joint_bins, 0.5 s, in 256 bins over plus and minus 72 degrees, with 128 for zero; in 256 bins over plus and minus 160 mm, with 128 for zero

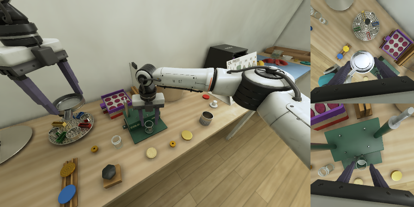R joints 94 4 -97 73 -84 84 -118, 486 30 78, 0 0 -100, 13 -99 0, 58. L joints 131 55 -108 101 -64 102 -55, 419 293 280, 0 0 -100, 98 -18 0, 91. Torso joints 402. Base. Head 0 41. Camera 154 1 499, 75 0 -66, 0 -100 0

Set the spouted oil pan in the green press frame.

133 153 129 143 130 132 132 116 120 93 130 98 133 122 131 171 128 128 128 128 128 128
